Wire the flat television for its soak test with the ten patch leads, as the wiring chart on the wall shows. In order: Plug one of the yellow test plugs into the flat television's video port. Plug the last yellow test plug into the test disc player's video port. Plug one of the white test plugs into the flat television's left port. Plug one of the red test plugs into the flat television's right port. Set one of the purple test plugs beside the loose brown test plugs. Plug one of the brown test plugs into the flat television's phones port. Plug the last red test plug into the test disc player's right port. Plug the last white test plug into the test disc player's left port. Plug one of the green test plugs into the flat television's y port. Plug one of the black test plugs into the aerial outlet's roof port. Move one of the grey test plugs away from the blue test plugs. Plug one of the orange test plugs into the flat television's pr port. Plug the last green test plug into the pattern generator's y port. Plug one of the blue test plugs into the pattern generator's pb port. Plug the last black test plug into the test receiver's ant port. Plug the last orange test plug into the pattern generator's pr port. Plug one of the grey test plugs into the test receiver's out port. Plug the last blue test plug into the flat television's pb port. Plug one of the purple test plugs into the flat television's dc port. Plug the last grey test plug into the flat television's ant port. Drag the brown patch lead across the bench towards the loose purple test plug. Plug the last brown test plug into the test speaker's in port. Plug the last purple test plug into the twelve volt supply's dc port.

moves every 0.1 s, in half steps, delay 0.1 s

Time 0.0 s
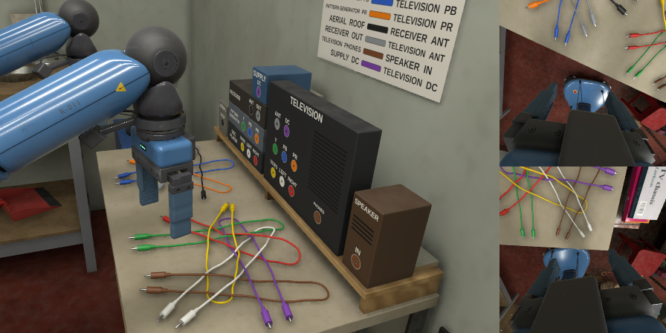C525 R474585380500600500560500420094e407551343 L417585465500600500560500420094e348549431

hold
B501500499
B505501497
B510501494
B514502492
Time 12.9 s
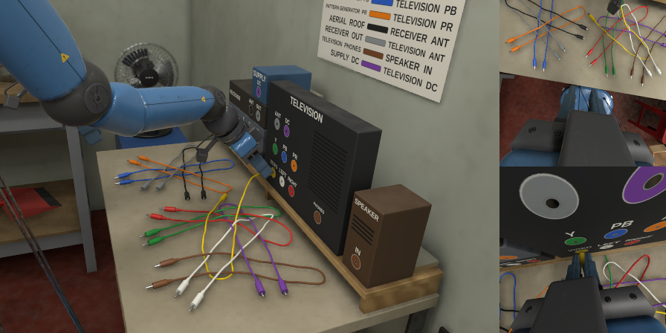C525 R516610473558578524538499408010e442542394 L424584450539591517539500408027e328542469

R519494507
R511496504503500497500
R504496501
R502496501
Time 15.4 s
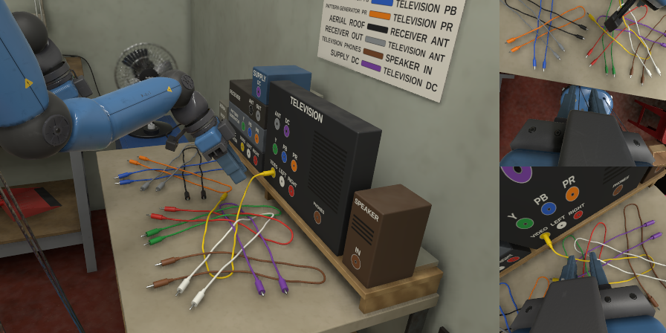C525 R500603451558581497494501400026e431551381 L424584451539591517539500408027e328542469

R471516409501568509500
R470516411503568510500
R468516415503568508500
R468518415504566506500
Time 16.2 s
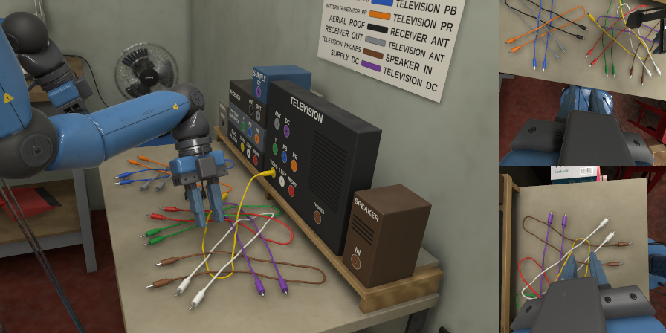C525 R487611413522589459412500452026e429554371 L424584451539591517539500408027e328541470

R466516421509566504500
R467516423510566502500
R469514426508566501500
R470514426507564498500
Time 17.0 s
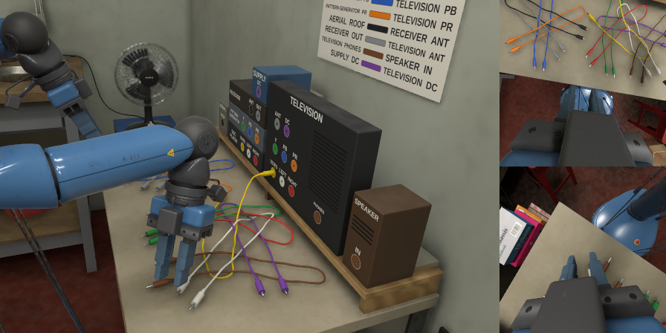C525 R474617382485594469409500542026e418556353 L424584451539591517539500408027e328541469

hold
hold
hold
hold
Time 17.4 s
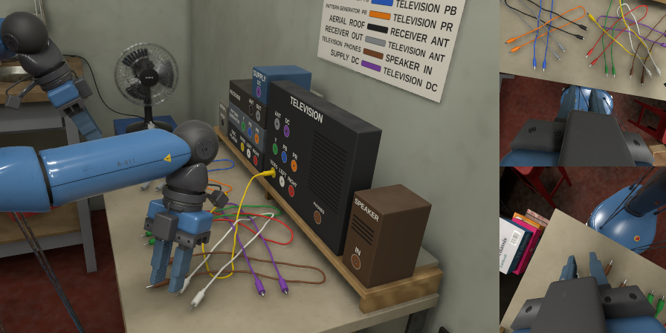C525 R473618380484594470412500547026e417556353 L424584451539591517539500408027e328542470

L520510503500492500500
L545522511499484502500
L566532517499476502500
L581538518499470504500
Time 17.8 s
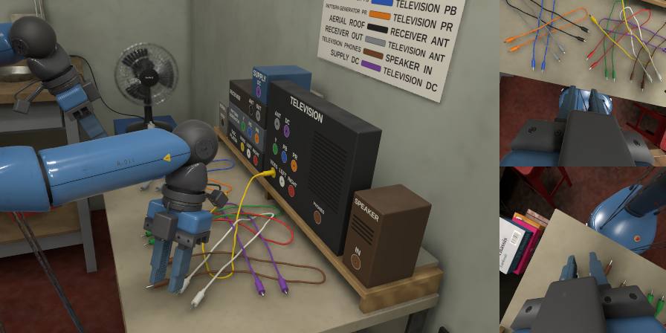C525 R473617380484594470412500547026e417556353 L429587452537591519544500410027e332545465

L585540520499468504500
L586540520497468501500
L585540520497466501500
L585540520497466501500
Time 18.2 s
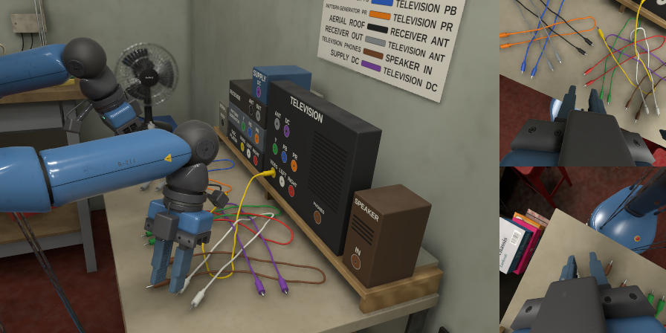C525 R473618380484594470412500547026e417556353 L448596456530592525564500423027e352553456

L585540518497468501500
L585540518497468501500
L585540518497468501500
L585542518497468501500
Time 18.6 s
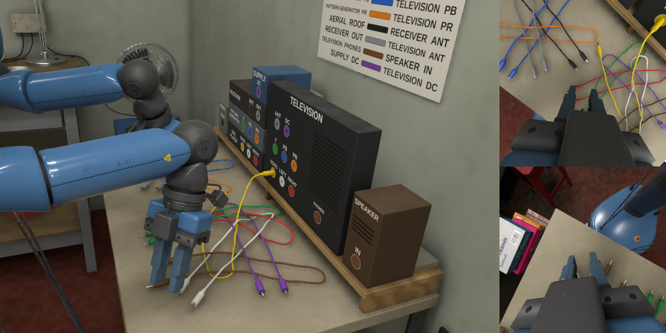C525 R473617380484594470412500547026e417556353 L467605461521593530582500442027e375556451

L583540517497468501500
L580538516497470501500
L563530514497476501500
L546520509498484499500
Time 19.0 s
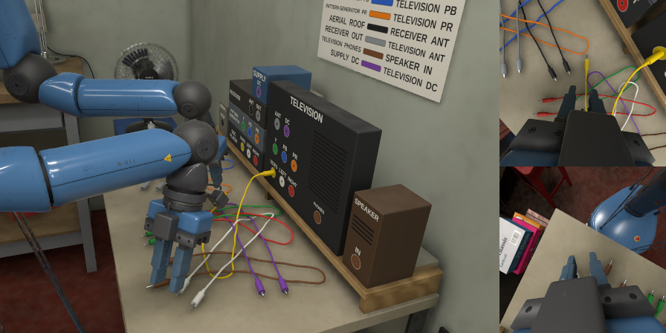C525 R473617380484594470412500547026e417556353 L485614465512594533593501464027e399553450

L523510502499492497500
L506502500
L498500499500500500500
hold
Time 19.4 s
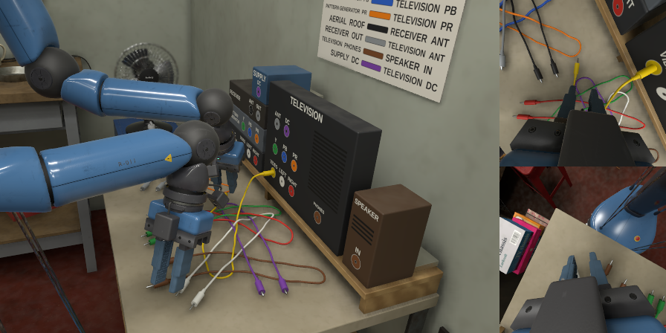C525 R473618380484594470412500547026e417556353 L492617466510594533596500472027e407550450

hold
hold
L497504525503498499500
L493514551510498497500
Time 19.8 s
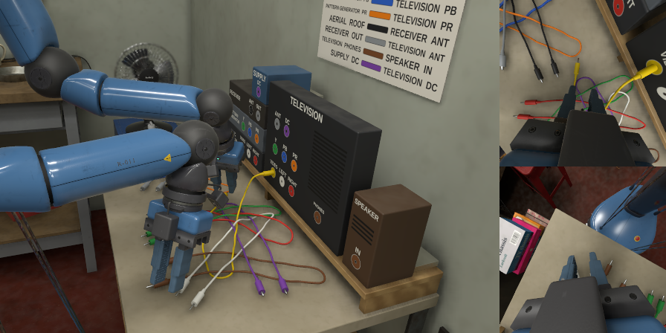C525 R473618380484594470412500547026e417556353 L492617466509594533596500472027e407550450

L490534558520498493500
L491550552529498492500
L495552530526500493500
L499542508517500494500
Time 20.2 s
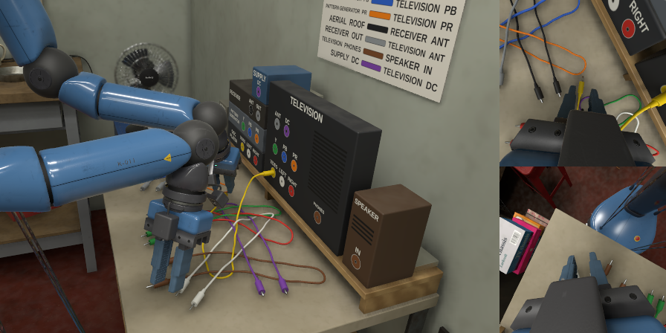C525 R473617380484594470412500547026e417556353 L490624477512588546596500474027e406551451

L501524498
L501508498503502499473
hold
L498500499500500500500
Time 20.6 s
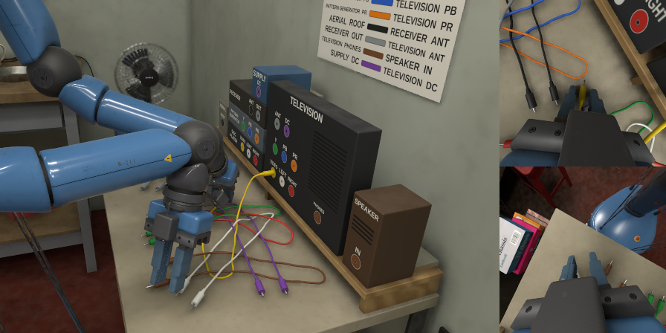C525 R473618380484594470412500547026e417556353 L490630478515584552596500473027e408550450

hold
hold
hold
L500496500497500501500
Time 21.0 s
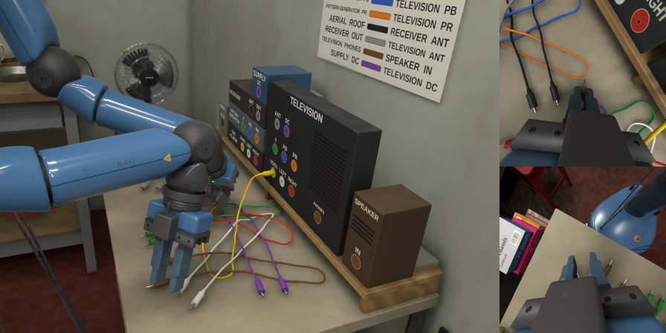C525 R473617380484594470412500547026e417556353 L490630478515584552596500473010e408550450

L499478504490500503500
L497458507483502506500
L491446522481512505500
L485444544485524505500
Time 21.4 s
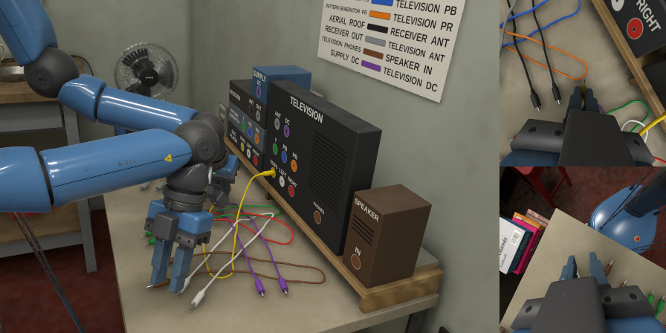C525 R473618380484594470412500547026e417556353 L490626479513588546596500472010e405551452

L477454564497538501500
L474464578510548495500
L472470584514552491500
L470470583515552489500
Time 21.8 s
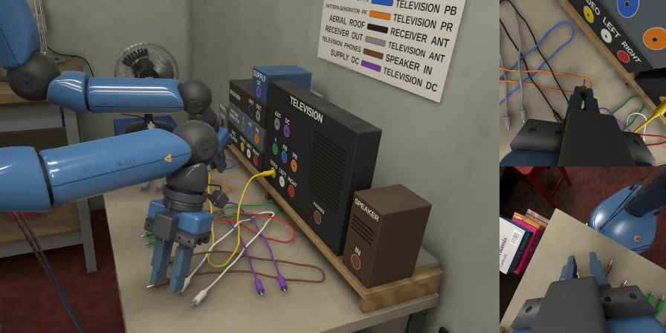C525 R473618380484594470412500547026e417556353 L485615492524589538585499448010e393554455

L470470583516552487500
L473472582513552488500
L489478579511550487500
L505484575509542488500
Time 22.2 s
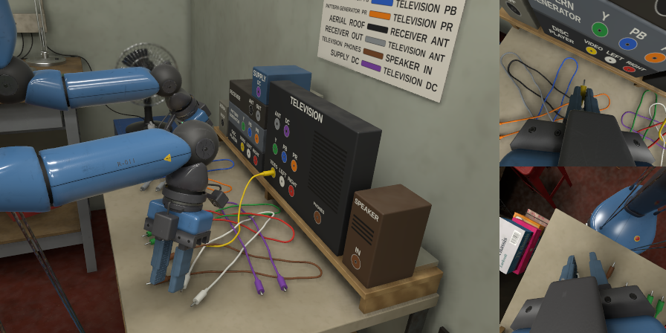C525 R473617380484594470412500547026e417556353 L479609510546583532558499419010e381556455

L522496555505526493500
L531504531503512497500
L521506512
hold
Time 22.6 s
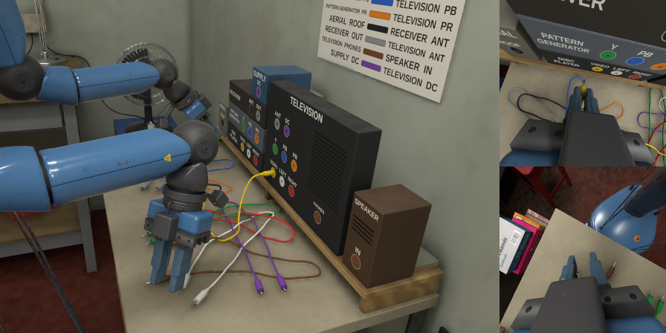C525 R473617380484594470412500547026e417556353 L483608522558578524539500408010e385555460

L501498498
hold
hold
hold
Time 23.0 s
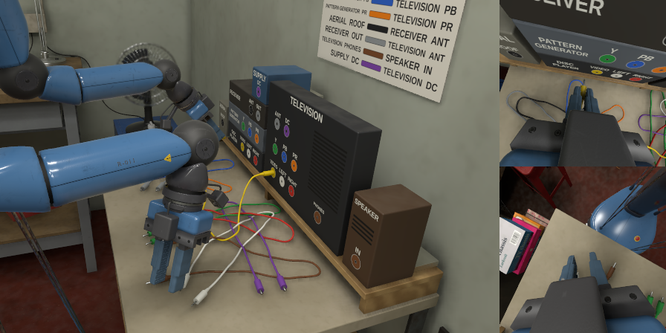C525 R473617380484594470412500547026e417556353 L484608523558578525539500408010e386555461

hold
hold
hold
hold
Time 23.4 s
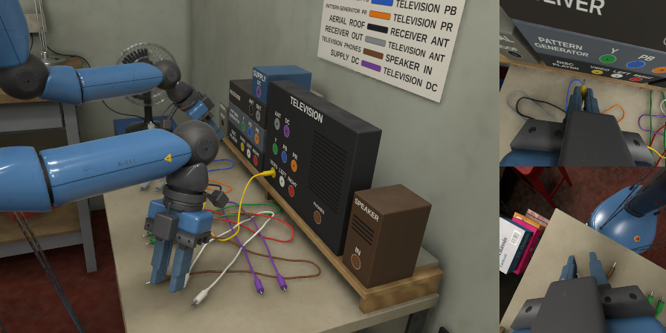C525 R473618380484594470412500547026e417556353 L484608523558578525539500408010e386555461

hold
hold
hold
hold
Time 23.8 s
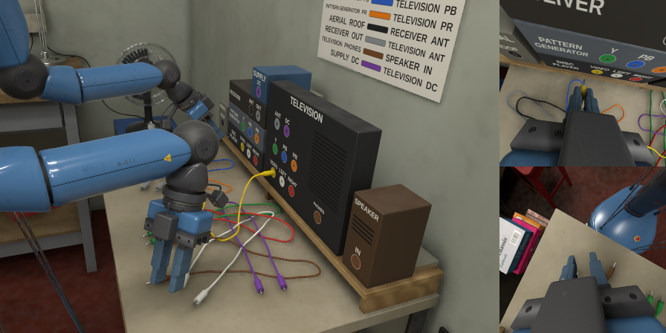C525 R473617380484594470412500547026e417556353 L484608523558578525539500408010e386555461

hold
hold
hold
hold
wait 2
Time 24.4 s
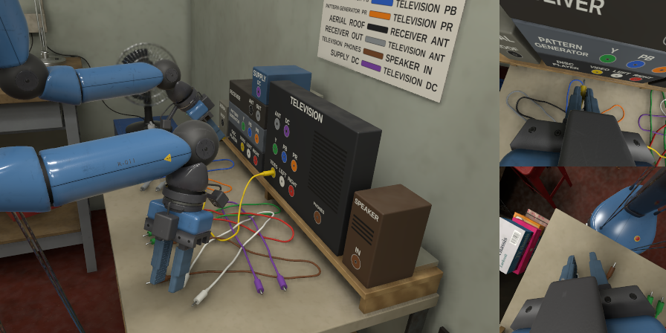C525 R473617380484594470412500547026e417556353 L484608523558578525539500408010e386555461

hold
hold
hold
R505500521500490500500 L510510491
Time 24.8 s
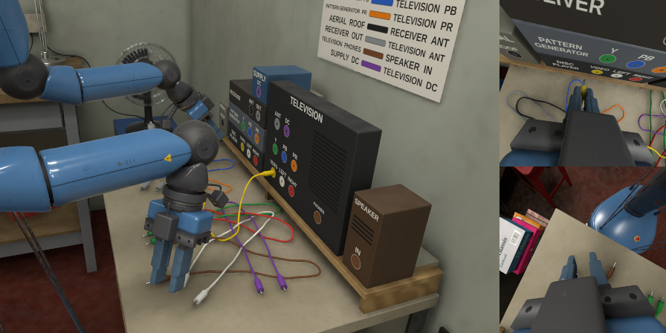C525 R473617380484594470412500547026e417556353 L484608523558578525539500408010e386555461

R509500542500480500500 L522520483
R514498563500470500500 L529524479501502498500
R517498573500466500500 L532524483
R513500565500470500500 L529516492
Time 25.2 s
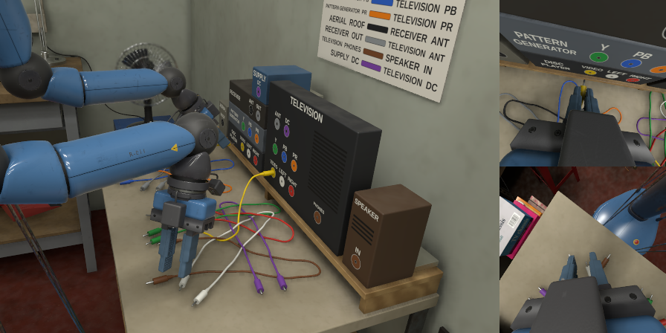C525 R476617391490594467405500531026e421556356 L489612519558577524538500408010e388555461

R510500547502478501500 L523506500
R506498524 L519500505
L519498507
L519496507
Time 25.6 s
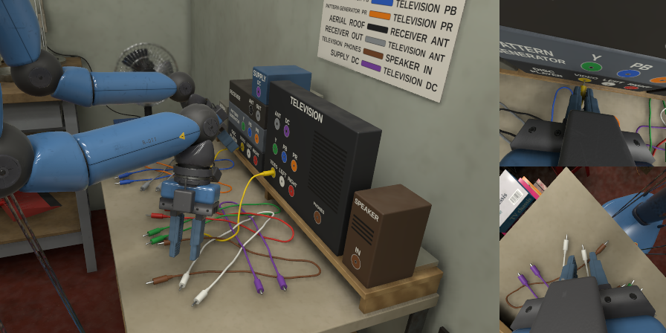C525 R477617399494594466402500518026e426555362 L494614519558577524538500408010e392554463

L522496509501500498500
L525496512
L527494513
L527494513502500494500
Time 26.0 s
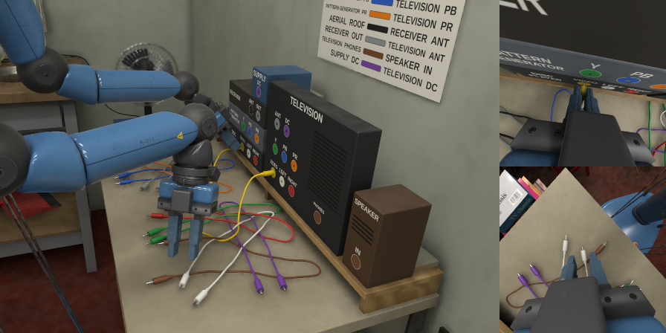C525 R477617399494594467402500518026e426555362 L496614520557578524538500408010e396553465

hold
L511498504
L504498501501500496500
L502498501
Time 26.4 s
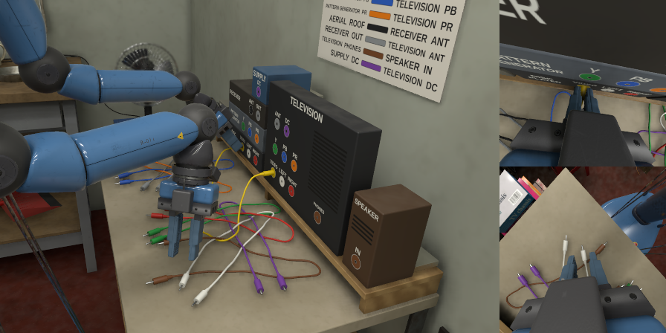C525 R477617399494594467402500518026e425555362 L497614520558578524538500408010e396552465

hold
hold
hold
R500516500491498501500 L504498501501502498512
